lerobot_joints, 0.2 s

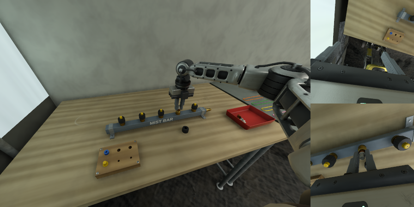R joints 98 52 -99 86 -85 88 -140, 499 -303 83, 0 0 -100, -12 -99 0, 17. L joints -17 137 43 86 135 -106 28, 380 299 373, 0 0 -100, 0 -100 0, 110. Torso joints 374. Base. Head -20 34. Camera 123 -31 416, 77 -28 -57, -34 -94 0
{"right_j1.pos": 97.6, "right_j2.pos": 51.9, "right_j3.pos": -98.6, "right_j4.pos": 85.7, "right_j5.pos": -85.1, "right_j6.pos": 87.8, "right_j7.pos": -139.6, "right_grip.pos": 16, "left_j1.pos": -17.2, "left_j2.pos": 137.0, "left_j3.pos": 42.8, "left_j4.pos": 86.2, "left_j5.pos": 135.1, "left_j6.pos": -105.6, "left_j7.pos": 28.0, "left_grip.pos": 100, "t1.pos": 374.4, "forward.pos": 0.0, "left.pos": 0.0, "turn_left.pos": 0.0, "pan.pos": -20.1, "tilt.pos": 34.5}

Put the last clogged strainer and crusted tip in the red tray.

{"right_j1.pos": 99.7, "right_j2.pos": 51.8, "right_j3.pos": -97.6, "right_j4.pos": 85.2, "right_j5.pos": -84.0, "right_j6.pos": 90.6, "right_j7.pos": -138.3, "right_grip.pos": 10, "left_j1.pos": -17.3, "left_j2.pos": 137.1, "left_j3.pos": 42.8, "left_j4.pos": 86.2, "left_j5.pos": 135.1, "left_j6.pos": -105.6, "left_j7.pos": 28.0, "left_grip.pos": 100, "t1.pos": 374.5, "forward.pos": 0.0, "left.pos": 0.0, "turn_left.pos": 0.0, "pan.pos": -20.1, "tilt.pos": 34.5}
